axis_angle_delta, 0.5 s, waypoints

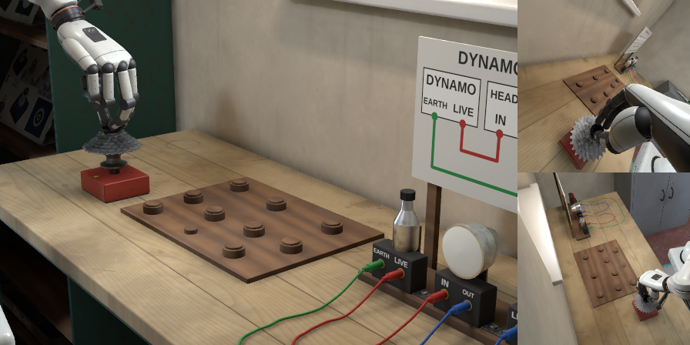R 468 297 156, 1 2 -100, 47 -88 -2, 12, tips 21 50 177, 34 83 178, 9 83 178, -14 57 94, -31 55 85. Camera 16 -1311 581, 41 86 -31, 90 -43 -1

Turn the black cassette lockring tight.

position: -0.3 0.2 0.0; rotation: -0.04 0.03 -1.00 41.9; gripper: 1.1; thumb: 0.0 0.0 0.0; index: 0.0 0.1 0.0; middle: 0.1 0.0 0.0; ring: 0.0 0.0 0.0; little: 0.0 0.0 0.0
